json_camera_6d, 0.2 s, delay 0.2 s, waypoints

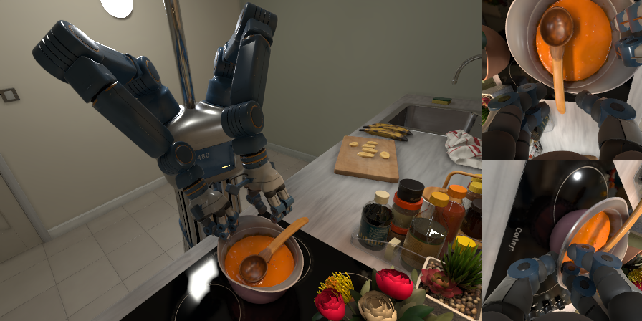R -44 180 625, 51 84 15, 77 -38 -51, 2, tips 0 -12 115, 15 16 117, -15 9 120. L 68 113 576, 29 91 28, -60 -5 80, 36, tips 0 30 115, 15 -29 117, -15 -28 117. Camera 547, -8 -88 -47
{"right": {"position": [-0.044, 0.180, 0.625], "rotation": [0.375, -0.381, 0.845, 0.772, -0.377, -0.512], "gripper": 0.002, "thumb": [0.000, -0.012, 0.115], "index": [0.015, 0.016, 0.117], "middle": [-0.015, 0.009, 0.120]}, "left": {"position": [0.068, 0.113, 0.576], "rotation": [-0.744, 0.401, -0.534, -0.600, -0.050, 0.798], "gripper": 0.036, "thumb": [0.000, 0.030, 0.115], "index": [0.015, -0.029, 0.117], "middle": [-0.015, -0.028, 0.117]}}

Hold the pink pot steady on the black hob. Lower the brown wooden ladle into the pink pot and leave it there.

{"right": {"position": [-0.045, 0.181, 0.626], "rotation": [0.380, -0.377, 0.845, 0.772, -0.375, -0.514], "gripper": 0.000, "thumb": [0.000, -0.003, 0.110], "index": [0.018, 0.012, 0.115], "middle": [-0.015, 0.000, 0.115]}, "left": {"position": [0.079, 0.045, 0.608], "rotation": [-0.791, 0.236, -0.565, -0.569, 0.056, 0.820], "gripper": 0.036, "thumb": [0.000, 0.030, 0.115], "index": [0.015, -0.028, 0.117], "middle": [-0.015, -0.029, 0.117]}}
